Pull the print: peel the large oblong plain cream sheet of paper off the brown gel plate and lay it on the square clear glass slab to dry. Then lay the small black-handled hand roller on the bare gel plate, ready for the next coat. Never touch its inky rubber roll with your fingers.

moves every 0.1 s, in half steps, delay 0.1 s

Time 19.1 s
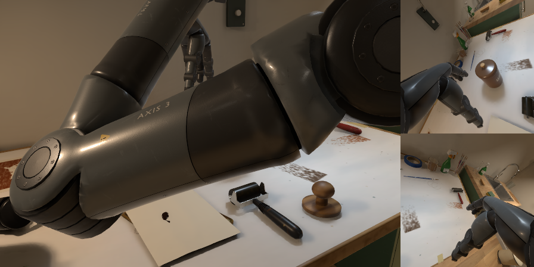C519 R597514406500600500528500596096t517487622i529606624m506607625r482607621e673481352 L497525412500600501473501404096t517513622i529394623m506393625r482393621e465537325

hold
Lt500501499i500498499
Lt500508497i501491496m500495498r500498499
Lt500516492i502484491m500490494r499492495
Lt500519488i502479485m500481487r498485490
Lt500516488i502483487m500481486r498483488
Lm500487490
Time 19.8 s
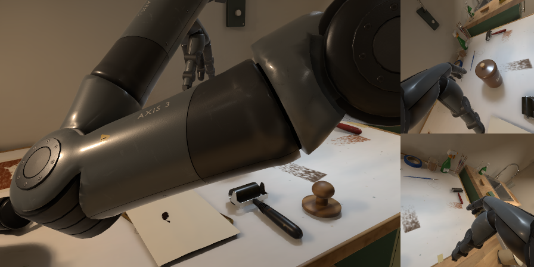C519 R597514406500600500528500596096t517487622i529606624m506607625r482607621e673481352 L497525412500600501473501404096t517528615i531380617m506383618r481385616e465537325

Lt500505495i501495494m500494494r499492494
Lt500502498r499494495
Lt500500499i500501501m500501501r500498498
L500504497500504500500t500499501i500501501m500500501r500502501
R500500500 L498508494500512500500t500494504i500504503m500502501
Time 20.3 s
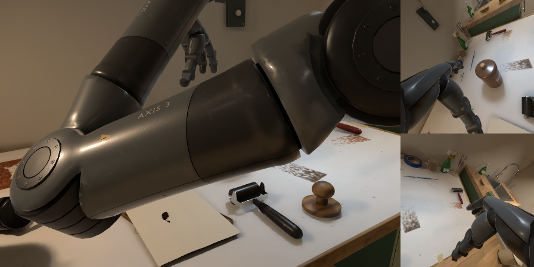C519 R597514406500600500528500596096t517487622i529606624m506607625r482607621e673481352 L497525412500600501473501404096t517537606i532370606m506370608r480370605e465537325

L496516488500522500500t500497502m500503502
L492526481500532500500t500496503i500504503m500502501
L491536474499544498500t500491506i500507505m500504503
L489542468499554498500t500501499i500499500m500500501
L488546466499560498500i500498499e503508472
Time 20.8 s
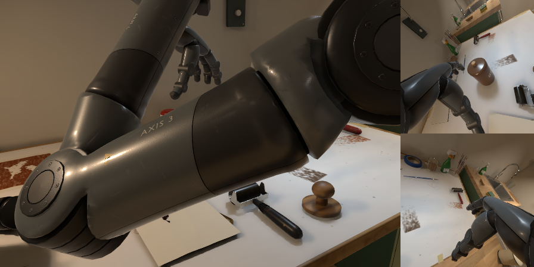C519 R597514406500600500527500596096t517487622i529606624m506607625r482607621e673481352 L495531408501600501450501413096t517530611i531376611m506373610r480373607e467542322

L488548466499562498500e496494470
L488546466500562500500i500499499e489480470
L488546466500562500500e486472473
L487546465497560500500e482464478
L487546465499560498500e480456482
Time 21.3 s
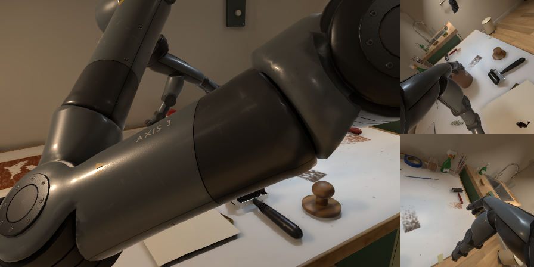C519 R597514406500600500528500596096t517487622i529606624m506607625r482607621e673481352 L492543398501600500411501454096t517533609i531374610m506373611r480373607e466540314

L488546466500562500500e478446482
L488546466500562500500e478444489
L488544466499560498500e480440498
L488546466499560498500e482434500
L488546466500560500500e485436507
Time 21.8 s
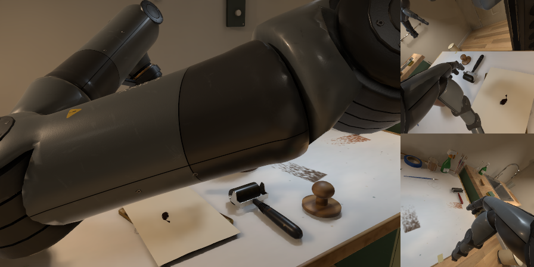C519 R597514406500600500528500596096t517487622i529606624m506607625r482607621e673482352 L488556389501600499401501510096t517533609i531374610m506373611r480373607e460526310

L488546466500560500500e490452513
L489540470498556501500e495472512
L491536474498548501500e496470514
L494528479500536500500e496466511
L495518484500524500500
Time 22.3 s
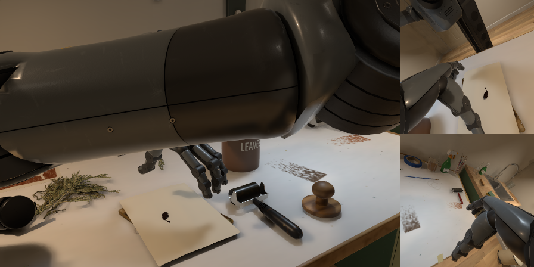C519 R597514406500600500528500596096t517487622i529606624m506607625r482607621e673481352 L485568381500600498419501559096t517533609i531374610m506373611r480373607e458514313

L496508493500514500500
hold
L500500500
hold
hold
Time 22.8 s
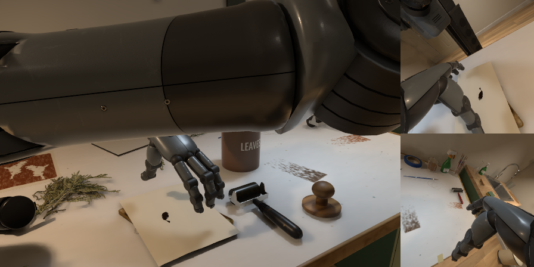C519 R597514406500600500528500596096t517487622i529606624m506607625r482607621e673481352 L484571379500600498427501568096t517533609i531374610m506373611r480373607e458512314

L502508499
L503520500
L501530502
L501534502
L501534502
L503526500
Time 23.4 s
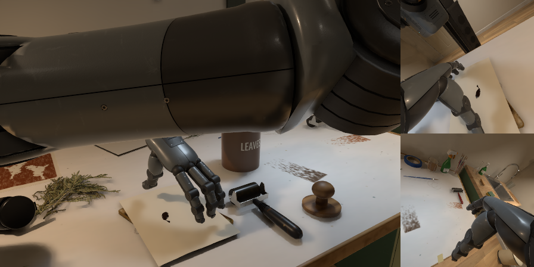C519 R597514406500600500528500596096t517487622i529606624m506607625r482607621e673481352 L485575379500600498427501568096t517533609i531374610m506373611r480373607e458513315

L502522499e500498503
L500520500
L500514500
hold
hold
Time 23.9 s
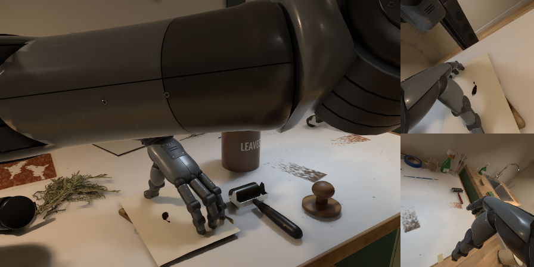C519 R597513405500600500528500596096t517487622i529606624m506607625r482607621e673481352 L485581379499600499427500568096t517534608i531374610m506372610r480373607e458513316

hold
hold
L499506498t500497503i500503503m500503503r500502502
L499502498t500494507i499509507m500508507r501508507
L500500500t500488508i499512509m500512509r501511509
L500500500t500485509i498514509m500513509r501512508
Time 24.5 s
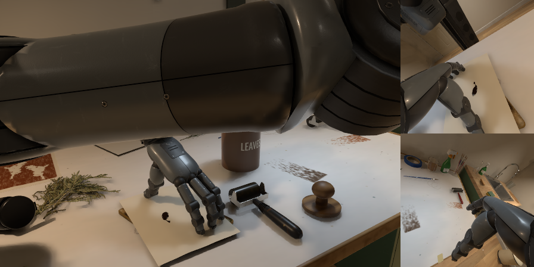C519 R597514406500600500528500596096t517487622i529606624m506607625r482607621e673481352 L485581379500600498427501568096t517534610i531377613m506373612r480376610e458513315

L498500501t500486508i498515509m500515509r501513508
L496502501t500490506i498516508m500516509r501512505
L497504500i498517506m500517507r501511503
L497504500t500494503i498516504m500518505r501511501
L496504501t501494502i499511502m500519503r501512500
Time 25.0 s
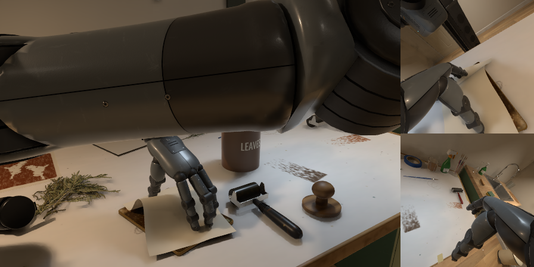C519 R597514406500600500528500596096t517487622i529606624m506607625r482607621e673481352 L486578379501600497427502568096t516521618i529394623m506385622r482397621e458513315

L497504503t501495502i500495499r501513500
L497504503t500494502m500501500r501513500
Lt500490504m500497500r501513500
L498502501t500488504r501512500
L500500500t500488503r501512500
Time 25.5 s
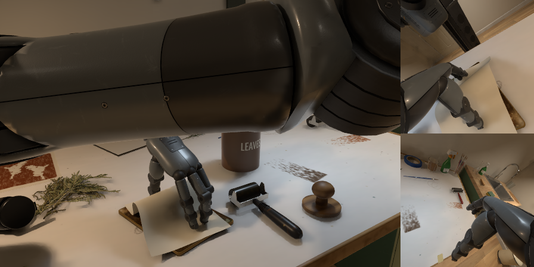C519 R597514406500600500528500596096t517487622i529606624m506607625r482607621e673481352 L485578379500600498427501568096t517514621i529393623m506391623r484417621e458513315

L500500497t500489502r501510500
L500500497t500489501r500505500
L502498499t500487501r500504500
Lt500487501r500502500
Lt500487500
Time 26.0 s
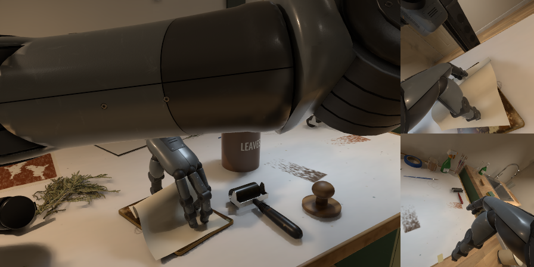C519 R597514406500600500528500596096t517487622i529606624m506607625r482607621e673481352 L485577379499600498427501568094t517502623i529393623m506390623r485428621e458513315

Lt500488500
Lt500489500
Lt500489500
Lt500490500
Lt501491500
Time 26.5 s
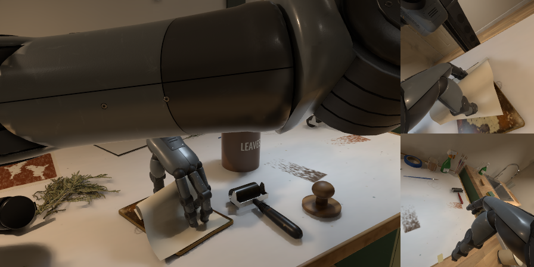C519 R597514406500600500528500596096t517487622i529606624m506607625r482607621e673481352 L485577379499600498427501568080t516488624i529393623m506390623r485429621e458513315

Lt501491500
L500500497t501501500i500503501m500502501r497469500
Lt501498499i500506502m500504501
Lt501494498i499508502m500506501r498477499
L500500500m500505501
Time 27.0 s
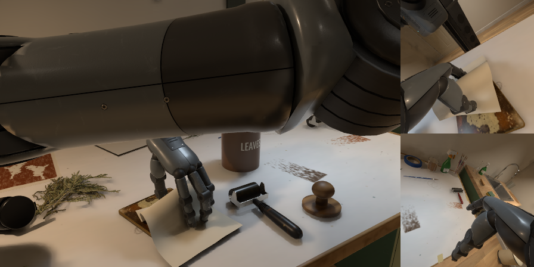C519 R597514406500600500528500596096t517487622i529606624m506607625r482607621e673481352 L485577379499600498427501568071t517482624i529397625m506391624r483406622e458513315

Lt500493499i500503501m500504501r500501500
L500496500t500495500i500501500m500504501r500503500
L500496500t500496500m500504500r500504500
L500496500t500497500i500502500r500503500
L500492500502498499500t500497500m500503500r500503500
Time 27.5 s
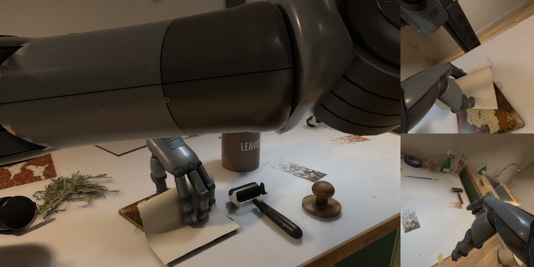C519 R597514406500600500528500596096t517487622i529606624m506607625r482607621e673481352 L485576379500600498427501568054t518473622i528406627m506399625r483403621e458513315

L500488500i500502499
L500484500502500499500t500498499i500502499m500502500r500502500
L500478500t500498499m500502500r500502500
L500470500502500499500t500498500i500501500m500502500r500502500
L499460498503500497500t500498500i500501500m500502500r500502500e500494490
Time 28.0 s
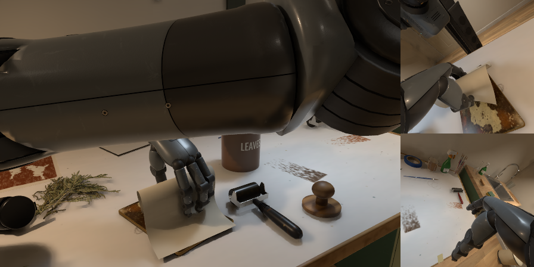C519 R597514406500600500528500596096t517487622i529606624m506607625r482607621e673481352 L485572379501600499426501568047t518469622i528409626m506402625r483406621e458513313

L500454497
L502450499t500498500i500502500m500502500r500502500
L500450500500500497500
L498458501t500498500i500502500
L500468500500500500500m500501500r500501500
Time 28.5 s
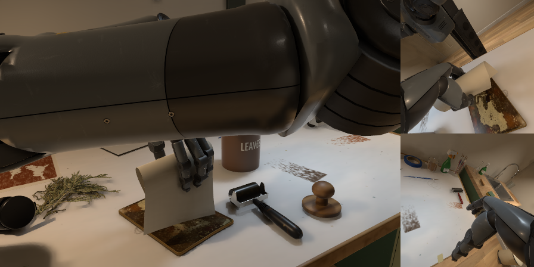C519 R597514406500600500528500596096t517487622i529606624m506607625r482607621e673481352 L485559379503600501426501568043t518467622i527411626m506405625r483409621e458512311

L500482500i500502500m500502500r500502500
Lt500499500
L500498500t500498500r500502500
Li500501500m500501500
hold
Lm500501500r500501500
Li500501500m500501500
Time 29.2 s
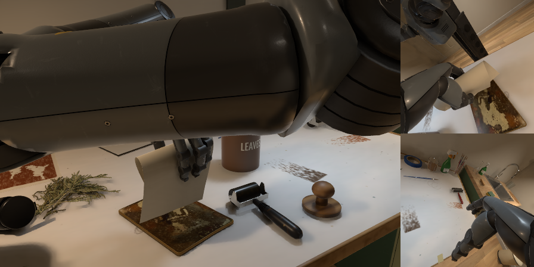C519 R597514406500600500528500596096t517487622i529606624m506607625r482607621e673481352 L485556379503600501427501568038t518464622i527413626m506407625r484411621e458512312

L498500504500498500500t500499500r500501500
L495500517500492500500i500501499
L491498533499482498500t500499499m500501499r500501500
L483498555499468498500t500499499i500501499m500502499r500502500e498476533
L475498574497458500500t500498499i500502500m500502500e500472544
L473496590497450500500r500502500e502472556
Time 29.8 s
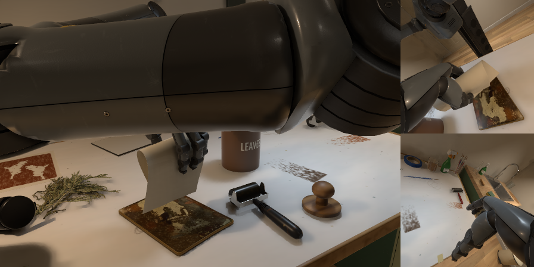C519 R597514406500600500528500596096t517487622i529606624m506607625r482607621e673482352 L483556384503600501420502560035t518463621i527415625m506409624r484412621e458510316

L472494598499446498500m500501500e505468560
L470496599499442498500t500499500i500501500m500501500e508468561
L467496599497442500500m500501500r500501500e514462561
L466498595498446501500t500499500i500501500m500501500e517466559
L467498589500448500500t500499500i500501500m500501500r500501500e516482551
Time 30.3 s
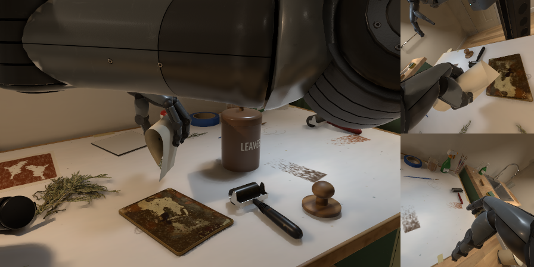C519 R597514406500600500528500596096t517487622i529606624m506607625r482607621e673481352 L475555412505600498401505511031t518461621i527417625m506411624r484415621e460500333

L466498582502446499500m500501500r500501500e510504538
L467500576503442500500t500498500i500502500m500501500r500502500e506512523
L470502568503438500500m500501500
L473502558504436499500m500502500
L472502554506436501500t500498500i500502500r500502500
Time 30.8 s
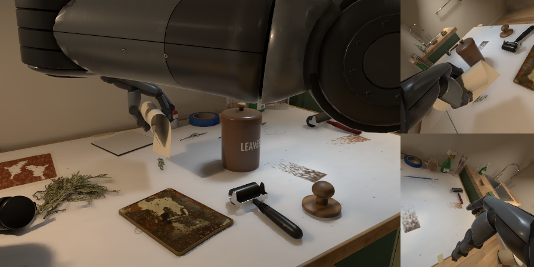C519 R597514406500600500527500596096t517487622i529606624m506607625r482607621e673481352 L467554433506600500409505459028t518460621i527418625m506412624r484416621e463500342

L472502554506436501500m500502500
L473502553506436501500m500502500r500502500e503468497
L473504553506436501500i500501500r500502500
L472502554506436501500t499501501
L471504552504436499500t499502501i500499500
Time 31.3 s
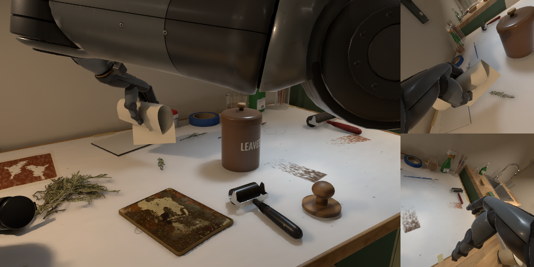C519 R597514406500600500528500596096t517487622i529606624m506607625r482607621e673481352 L459554447504600507447508415024t518458621i527420625m506415624r484419621e463494341

L471506552503436500500t499503502r500501500
L469506554504434502500t500503501i500498500
L473504556506436501500t500503501r500501500
L475504554506436501500r500501500
L476504550507436502500
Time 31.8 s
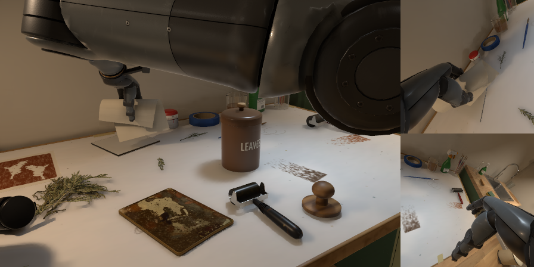C519 R597514406500600500528500596096t517487622i529606624m506607625r482607621e673481352 L451555460500600510498510401027t517461623i527419625m506415625r484420621e464497345

L481506546507440502500t500501501i500499500r500501500
L483508542506452501500
L483512540504466502500t500501500m500499500
L485524538501482502500
L488534536
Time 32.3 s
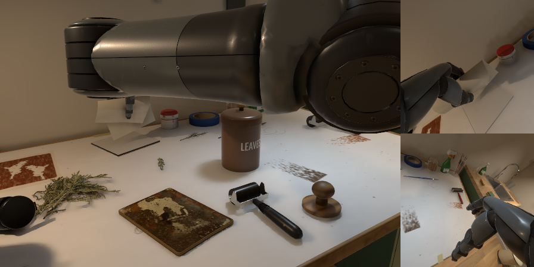C519 R597514406500600500528500596096t517487622i529606624m506607625r482607621e673481352 L444557473495599513549514414030t517463624i527418625m506415624r485421621e469510356

L493526523
L500512510501500502500
Lm500501500
Lt500499500
Li500501500
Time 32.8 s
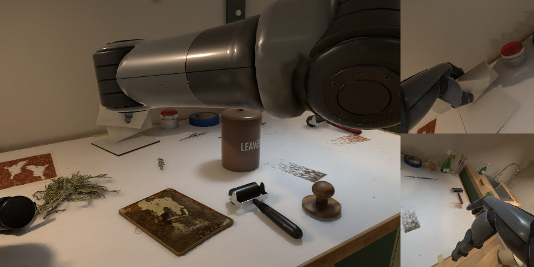C519 R597514406500600500528500596096t517487622i529606624m506607625r482607621e673481352 L442561479494599513552514415031t517464623i527418625m506414624r485421621e474516362

hold
hold
Lt500501500
Li500499500
L497500503
L488504507501500502500
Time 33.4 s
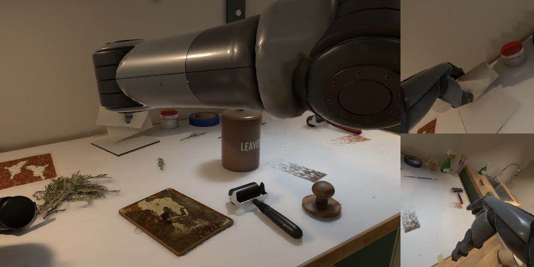C519 R597514406500600500528500596096t517487622i529606624m506607625r482607621e673481352 L442561478494599513551514415030t517464623i527419625m506415625r485421621e474516362

L486508509504500502500t499509502i501494499m500494499r499494500
L487512506505500503500t498536502i502477495m500481497r498475497
L491510502t499564489i504459486m500463489r496456487
L499508496t501559483i504461483m500463485r496457483
L505506493t502538482
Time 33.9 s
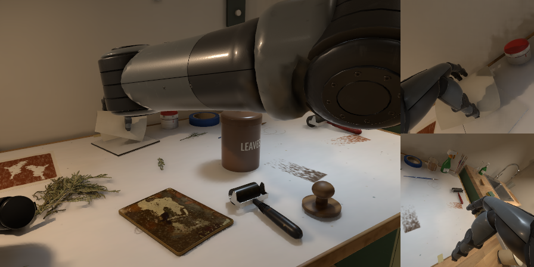C519 R597514406500600500528500596096t517487622i529606624m506607625r482607621e673481352 L439564480492599515551517416096t516511622i530386617m506388619r481388615e475517364

L507506489t501517489i501490493m500488492
L507506489499500498500
L505508488497500497500t500504496
L507510489
L507510489497500500500t500501498
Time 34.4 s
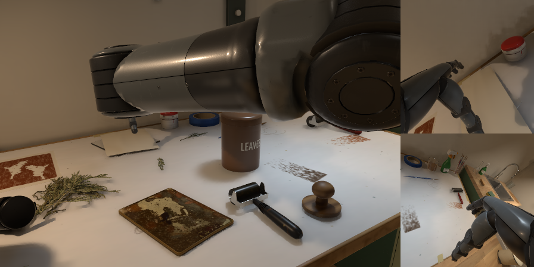C519 R597514406500600500528500596096t517487622i529606624m506607625r482607621e673481352 L440566477493599515551516416096t517536607i532370607m506369608r480370604e473517361

L507510489
L507512489499500498500
L504514492497500497500
L503512497
L501514502
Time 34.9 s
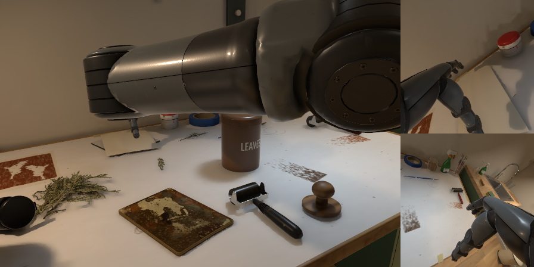C519 R597514406500600500528500596096t517487622i529606624m506607625r482607621e673481352 L442569475494599513552514415096t517536607i532370607m506369608r480370604e472517359

L501514502497500500500
L500512500
L499510498
L500510500
L500510500
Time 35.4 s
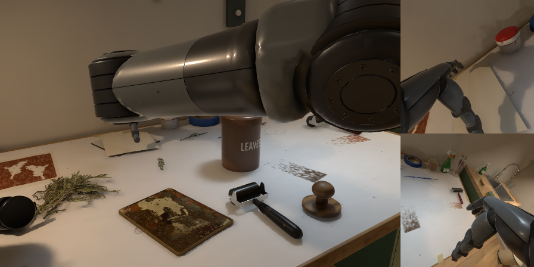C519 R597514406500600500528500596096t517487622i529606624m506607625r482607621e673481352 L442573475495599511552512415096t517536607i532370607m506369608r480370604e473519360

L502508499
L499508498
L500504500
hold
L500500500
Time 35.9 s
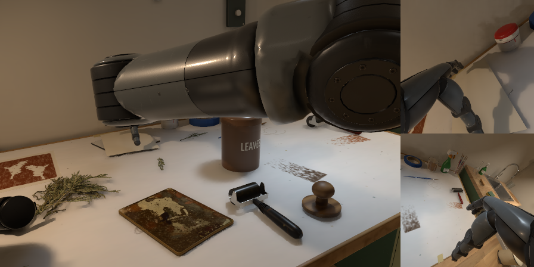C519 R597514406500600500528500596096t517487622i529606624m506607625r482607621e673481352 L442575475495599511552512415096t517536607i532370607m506369608r480370604e473520360

L500502500
hold
hold
hold
R502496499 L502496499
R502486499e500488500 L502486499e499484498
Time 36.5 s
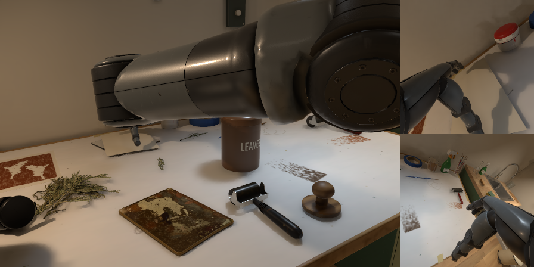C519 R597514406500600500528500596096t517487622i529606624m506607625r482607621e673481352 L442575475495599511552512415096t517536607i532370607m506369608r480370604e473520360

R500474500e500472500 L499472498e500470500
R499462498e500460500 L499460498e501458502
R500452497e500454500 L500454500e500454500
R500444500e499452498 L500444500e497452500
R501452502e499456498 L500450500e499456498
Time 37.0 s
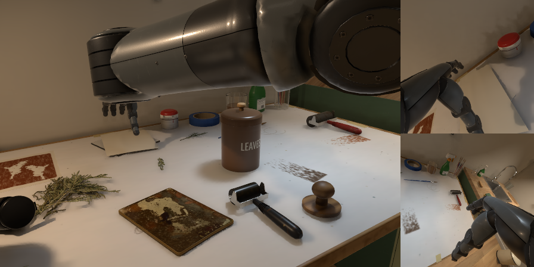C519 R597504406500600500527500596096t517487622i529606624m506607625r482607621e673474352 L442566475495599511552512415096t517536607i532370607m506369608r480370604e473512360

R500458500e500460500 L502458499e500460500
R500460500e500460500 L502462499e500460500
R500458500e500460500 L500458500e500458500
R500458500e500460500 L500458500e500458500
R502462499e500460500 L500460500e500460500
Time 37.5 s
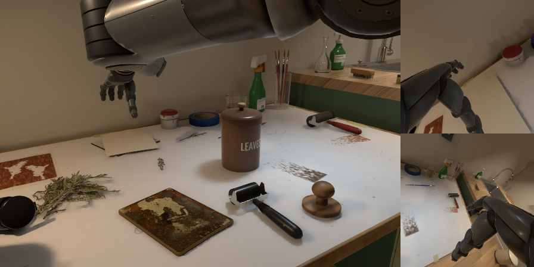C519 R597492406500600500528500596096t517487622i529606623m506607625r482607621e673462352 L442554475495599511552512415096t517536607i532370607m506369608r480370604e473501360

R502462499e500460500 L500462500e500462500
R500460500e500460500 L500460500e500462500
R500462500e500462500 L502462499e500462500
R500462500e500462500 L502460499e500460500
R500460500e500460500 L500460500e500460500
